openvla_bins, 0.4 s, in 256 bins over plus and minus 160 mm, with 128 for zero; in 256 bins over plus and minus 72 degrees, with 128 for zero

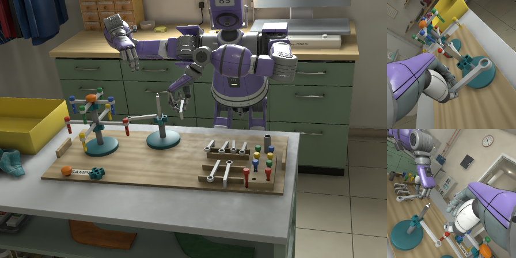R -239 -243 1797, 22 97 14, 32 6 -94, 22, tips 15 29 124, 24 66 126, 6 65 126, -10 40 66. L -48 -80 1731, 9 95 30, 99 -6 -13, 6, tips 15 -36 124, 23 -58 125, 7 -57 125, -10 -43 55. Base. Camera 934, -9 -87 -48

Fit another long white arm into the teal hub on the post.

128 128 128 128 128 128 58 128 128 128 128 128 128 128 128 128 128 128 128 98 88 173 128 126 127 0 128 128 128 128 128 128 128 128 128 128 128 128 128 128 128
